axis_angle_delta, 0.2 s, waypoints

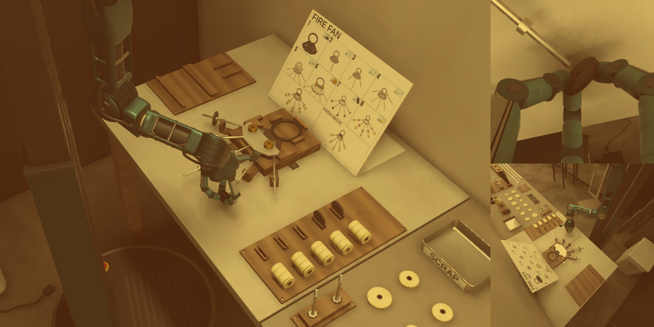R 274 -88 45, 0 0 -100, -50 -86 0, 15, tips 0 -11 153, 24 14 152, -7 4 152. Base. Camera 13 -1200 1324, 20 67 -71, 96 -27 1

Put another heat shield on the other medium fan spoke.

position: 0.1 0.1 0.0; rotation: 0.39 -0.81 0.44 0.8; gripper: 0.0; thumb: 0.0 1.1 -0.5; index: 0.0 0.0 0.0; middle: 0.7 -0.4 -0.4
base: 0.0 0.0 0.0
